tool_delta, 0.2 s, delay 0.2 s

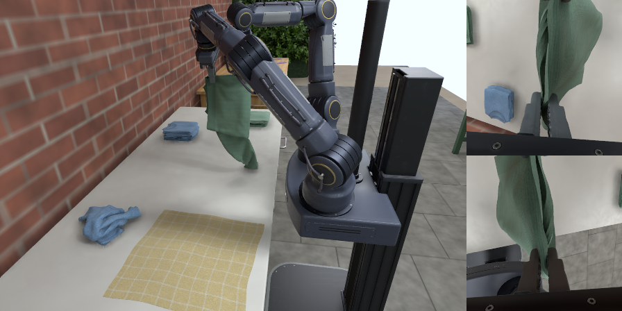R 33 256 1109, 6 95 31, 17 -31 94, 8. L -82 257 1130, 6 94 33, -17 34 -93, 7. Base. Camera 1457, -1 46 89, 100 3 0

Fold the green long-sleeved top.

R500503501500500500492 L500497502500500500493 B500500500
